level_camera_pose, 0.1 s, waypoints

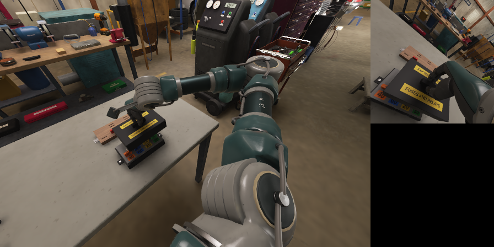R -193 397 392, -6 100 6, -70 -8 71, 8, tips 16 33 124, 24 56 126, 8 56 125, -11 43 56, -22 42 51. Base. Camera 543, 0 72 69, 100 0 0
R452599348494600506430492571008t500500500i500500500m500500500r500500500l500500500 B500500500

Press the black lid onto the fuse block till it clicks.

R449603340495600506433492574000t504526490i497487494m498488494l501499500
